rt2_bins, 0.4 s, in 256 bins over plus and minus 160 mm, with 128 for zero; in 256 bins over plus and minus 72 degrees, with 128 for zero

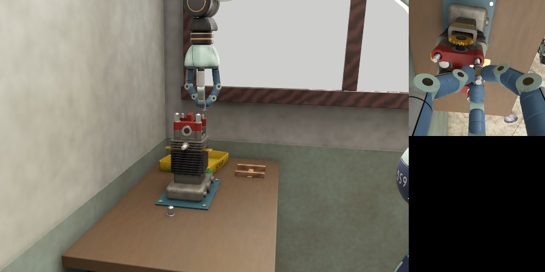R 552 -192 255, -1 0 -100, -85 53 1, 8, tips 0 -10 146, 12 7 146, -11 6 146. Base. Camera 520 792 411, 2 -97 -25, -100 -3 1

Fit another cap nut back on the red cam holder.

0 128 128 126 128 128 128 255 128 128 128 128 128 128 128 128 128 128 128 128
